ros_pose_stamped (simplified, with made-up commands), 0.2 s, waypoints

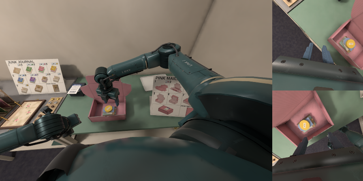R 458 -100 178, 1 -1 -100, -76 -65 0, 67. L 442 128 168, 48 6 -87, 9 -100 -1, 30. Base. Head -33 46. Camera 96 -44 632, 58 -38 -72, -55 -84 0
right_pose: {position: {x: 0.4580, y: -0.1003, z: 0.1783}, orientation: {x: 0.907, y: -0.421, z: 0.008, w: 0.004}}
right_gripper: {position: 0.0674}
left_pose: {position: {x: 0.4422, y: 0.1281, z: 0.1683}, orientation: {x: -0.967, y: -0.045, z: -0.250, w: 0.017}}
left_gripper: {position: 0.0304}
base: {forward: 0.0000, left: 0.0000, turn_left: 0.000}
head: {pan: -0.578, tilt: 0.804}

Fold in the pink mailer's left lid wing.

right_pose: {position: {x: 0.4579, y: -0.0995, z: 0.1771}, orientation: {x: 0.907, y: -0.421, z: 0.013, w: 0.006}}
left_pose: {position: {x: 0.4422, y: 0.1280, z: 0.1680}, orientation: {x: -0.967, y: -0.045, z: -0.250, w: 0.017}}
base: {forward: 0.0275, left: 0.0655, turn_left: -0.133}
head: {pan: -0.576, tilt: 0.804}
